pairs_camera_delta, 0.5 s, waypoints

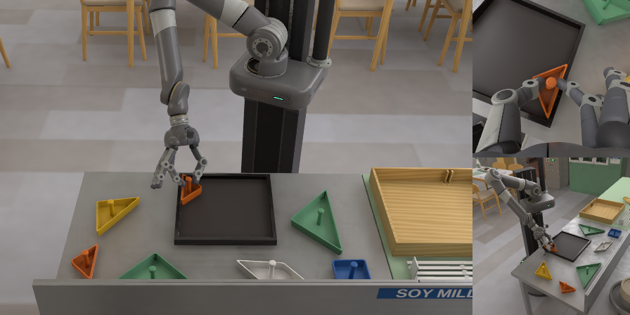R -155 69 1889, 15 99 -3, -93 13 -35, 19, tips 0 -24 176, 30 104 172, 0 19 178, -30 104 172. Base. Camera 1301, 3 -78 -62

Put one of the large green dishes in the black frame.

position x=+1 y=-20 z=-18 rotation rx=+0.7 ry=+0.2 rz=+0.3 grip=+23 thumb thumb_x=+0 thumb_y=-10 thumb_z=+0 index index_x=+0 index_y=+20 index_z=-14 middle middle_x=+0 middle_y=+13 middle_z=+0 ring ring_x=+0 ring_y=+20 ring_z=-15 | base forward=+0 left=+0 turn_left=+0.0
